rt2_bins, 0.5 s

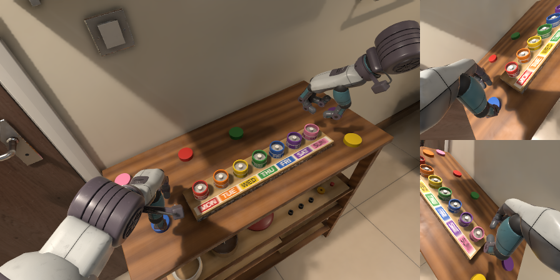R 615 -205 99, 0 0 -100, 90 43 0, 7, tips 24 39 134, 26 78 135, 9 54 93. L 586 312 66, 0 0 -100, -93 36 0, 61, tips 22 -17 153, 30 -98 154, 6 -99 154. Camera 245 283 609, 65 -23 -73, -45 -89 -11

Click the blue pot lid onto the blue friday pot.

0 129 109 129 128 128 128 240 128 128 128 128 128 128 128 128 128 126 140 117 128 128 129 124 127 128 128 128 127 128 128 128 128
